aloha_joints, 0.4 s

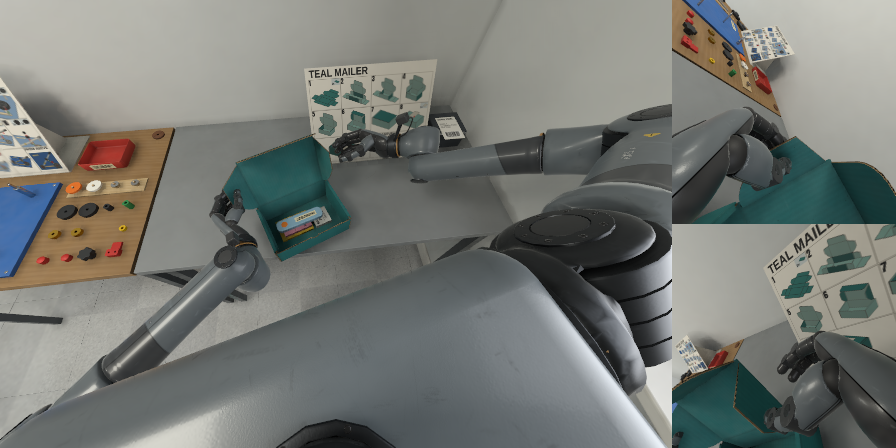R joints 38 83 -78 107 37 19 122, 553 -198 979, 1 96 -29, 96 -9 -27, 47, tips 17 15 124, 26 78 125, 6 78 124, -15 78 121. L joints 5 44 -50 127 129 67 3, 513 103 976, 86 -51 1, -50 -85 18, 0, tips 17 -50 120, 25 -64 124, 6 -63 123, -14 -62 121. Torso joints 724. Base. Head -20 63. Camera 110 -22 1458, 43 -16 -89, -34 -94 0
[0.091, 0.769, -0.865, 2.214, 2.246, 1.166, 0.053, 0.00, 0.017, -0.050, 0.120, 0.025, -0.064, 0.124, 0.006, -0.063, 0.123, -0.014, -0.062, 0.121, 0.668, 1.449, -1.366, 1.871, 0.640, 0.329, 2.137, 0.49, 0.017, 0.015, 0.124, 0.026, 0.078, 0.125, 0.006, 0.078, 0.124, -0.015, 0.078, 0.121, 0.724, 0.000, 0.000, 0.000, -0.349, 1.099]

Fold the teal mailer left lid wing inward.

[0.090, 0.770, -0.865, 2.216, 2.246, 1.166, 0.053, 0.00, 0.021, -0.071, 0.108, 0.024, -0.047, 0.118, 0.006, -0.057, 0.121, -0.014, -0.059, 0.119, 0.835, 1.351, -1.524, 1.691, 0.527, 0.409, 2.286, 0.49, 0.017, 0.015, 0.124, 0.027, 0.078, 0.125, 0.006, 0.079, 0.125, -0.016, 0.078, 0.121, 0.724, 0.000, 0.000, 0.000, -0.348, 1.099]
